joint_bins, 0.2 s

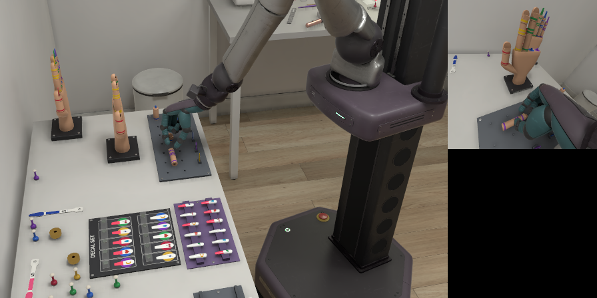R joints -14 45 -31 122 -2 -20 67, 524 -127 817, 31 18 -93, 52 -86 0, 7, tips 15 30 123, 16 59 124, 6 43 73, -10 40 65, -21 39 59. Torso joints 654. Base. Camera 922 966 1629, -37 -72 -58, -90 44 1

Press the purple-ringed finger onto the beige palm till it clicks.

162 125 147 128 81 106 130 0 129 132 128 129 125 127 128 128 126 128 128 126 129 128 126 128 128 128 128
